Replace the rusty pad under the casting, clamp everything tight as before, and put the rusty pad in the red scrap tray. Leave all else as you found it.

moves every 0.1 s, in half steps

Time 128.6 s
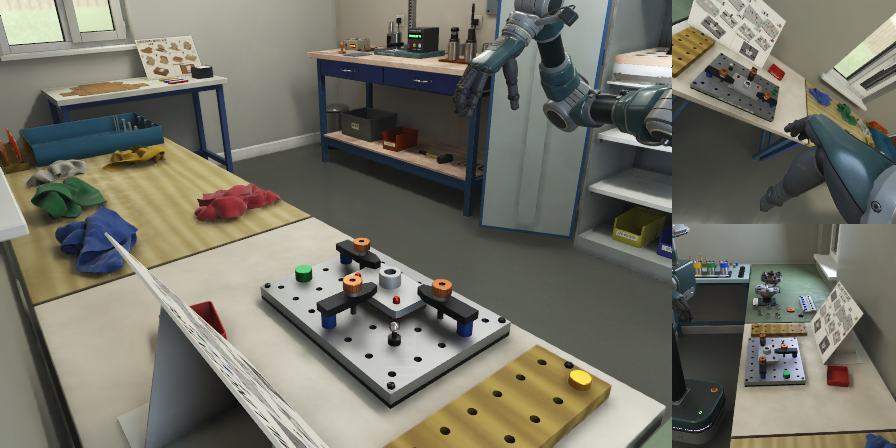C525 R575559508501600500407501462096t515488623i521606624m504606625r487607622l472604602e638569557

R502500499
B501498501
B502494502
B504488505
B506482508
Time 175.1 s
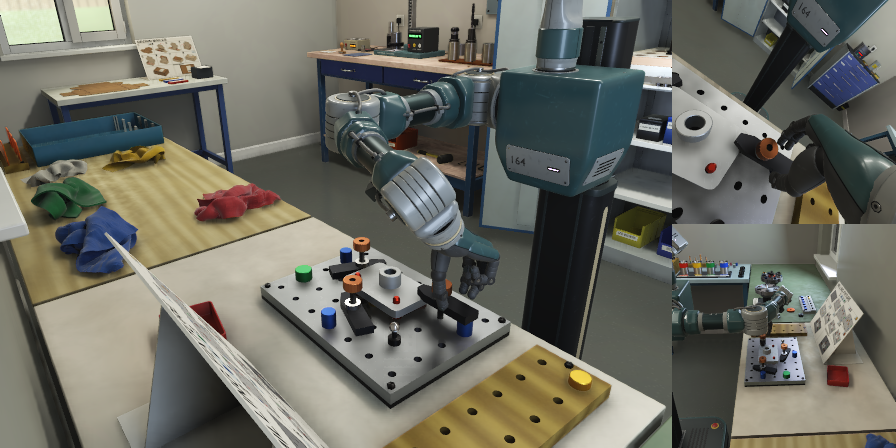C525 R541610417500600500580500560041t514518624i524574626m507575626r490541562l479539557e505556477

R506524495r500500502l500500502
R503520497r500500502
R503512500r500500502
Rr500500502
hold
Rr500499501
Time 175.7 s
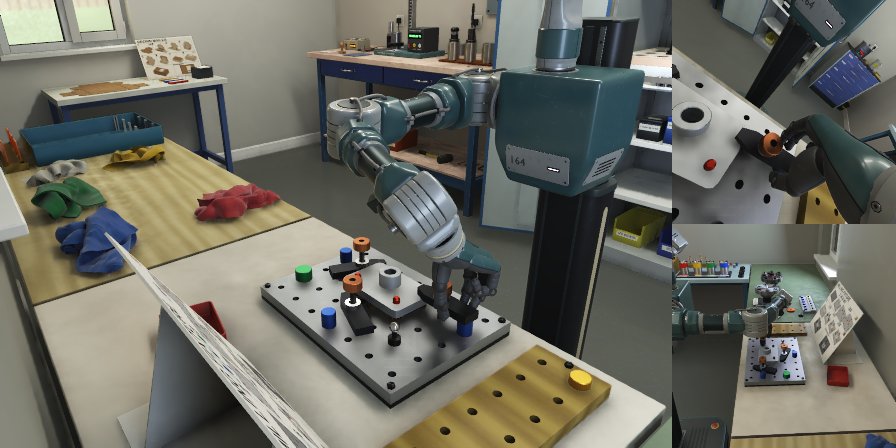C525 R542615417500600500580500560041t515519624i524574626m506575626r490541565l478539559e505558476

Rt500503500i500496500m500496500
R502498499t500505500i500494500m500494500
Rt500505500i500493500m500494500
Rt500504500i500493500m500494500
Rt500504500i500493500m500494500
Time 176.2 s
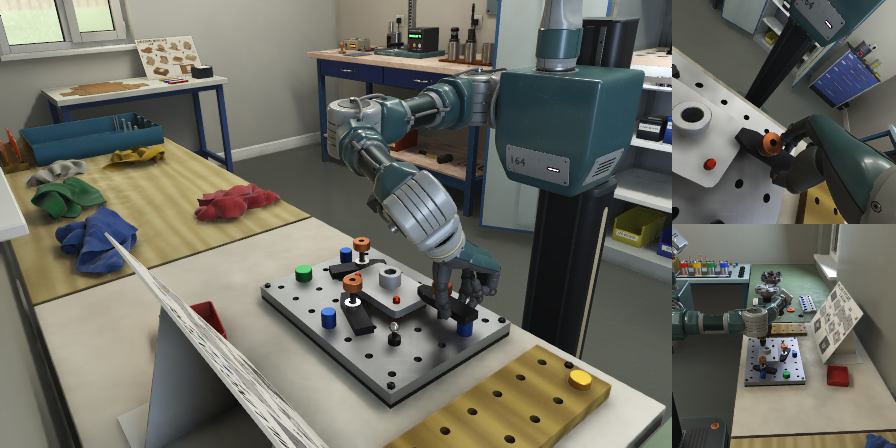C525 R542615417500600500580500560028t515524624i524567626m506567626r490540566l478539559e506558476

Rt500504500i500499499m500494499
Rt500507498i499495498m500497498
Rt502521494i498488496m500491496r500501498l501500498
Rt503533487i497482494m499485493r500500497
Rt504535486i497480493m499483492r500500497l501501497
R503498500500498500500m499483492r500500497
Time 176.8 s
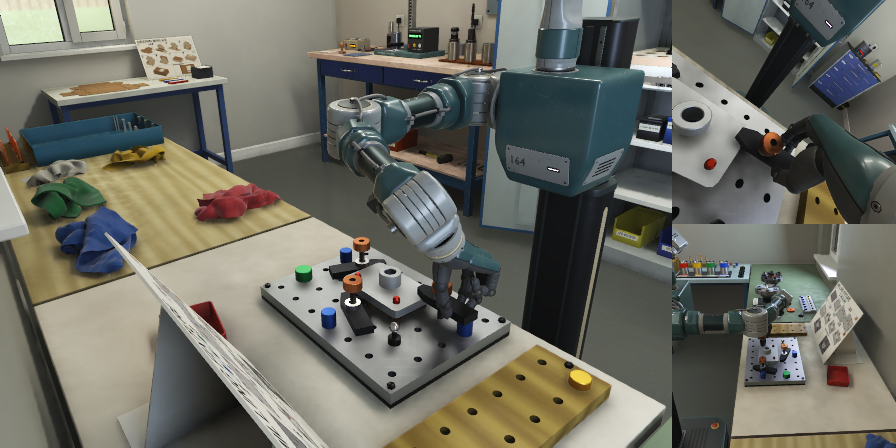C525 R541615417500600500580500560024t515527624i523565625m506565625r490540563l479539557e506558476

R504498502503490503500i498480493r500500497l501500498
R508498504507480505500r500500497l500500498
R512498505508470506500r500500497l500500498e524488469
R512496508508462509500e529484466
R511498509506458508500t503535486r500501497l500501498e527490470
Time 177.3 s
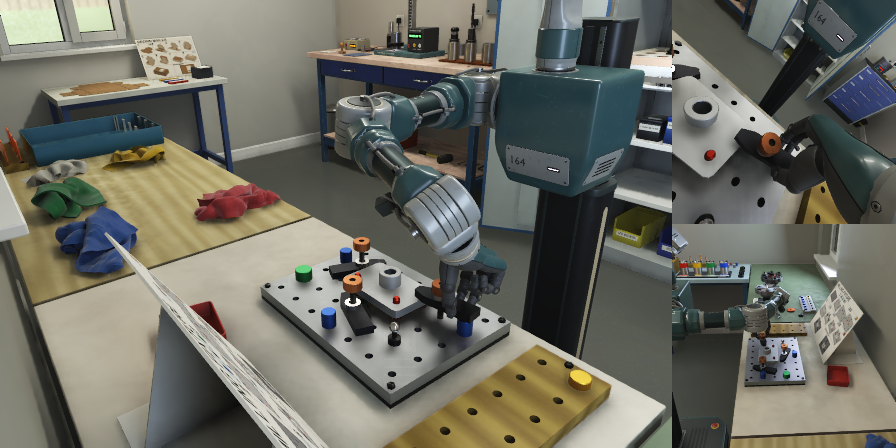C525 R543615417496600504569500572024t515526624i524565625m506565625r490540559l479540554e510556470

R511498509506458508500e527490472
R511498509504458507500
R509498511504458507500r500501499l500501498
R507498512504460507500
R507498512504458507500
